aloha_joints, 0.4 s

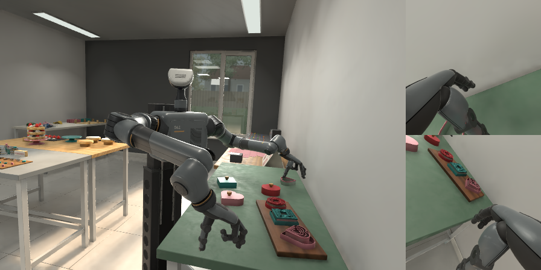R joints 79 63 -84 70 131 -57 -60, 666 -257 105, -1 -1 -100, 36 93 -1, 85, tips 17 -4 123, 28 97 125, 6 97 124, -13 40 67. L joints -34 59 24 122 31 -74 65, 391 585 93, 2 1 -100, -58 -81 -2, 96, tips 17 11 122, 28 -100 125, 6 -105 125, -13 -40 66. Torso joints 668. Base. Camera 1103 -687 481, -77 62 -13, 62 78 5
[-0.595, 1.038, 0.420, 2.128, 0.542, -1.298, 1.142, 1.00, 0.017, 0.011, 0.122, 0.028, -0.100, 0.125, 0.006, -0.105, 0.125, -0.013, -0.040, 0.066, 1.384, 1.094, -1.473, 1.220, 2.289, -0.987, -1.039, 0.89, 0.017, -0.004, 0.123, 0.028, 0.097, 0.125, 0.006, 0.097, 0.124, -0.013, 0.040, 0.067, 0.668, 0.000, 0.000, 0.000]

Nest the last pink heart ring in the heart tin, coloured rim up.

[-0.641, 0.952, 0.501, 2.028, 0.456, -1.456, 1.356, 1.00, 0.017, 0.011, 0.123, 0.029, -0.104, 0.124, 0.006, -0.105, 0.124, -0.013, -0.040, 0.066, 1.384, 1.095, -1.473, 1.221, 2.289, -0.988, -1.039, 0.89, 0.017, -0.004, 0.123, 0.029, 0.097, 0.125, 0.006, 0.097, 0.124, -0.013, 0.040, 0.066, 0.667, 0.000, 0.000, 0.000]
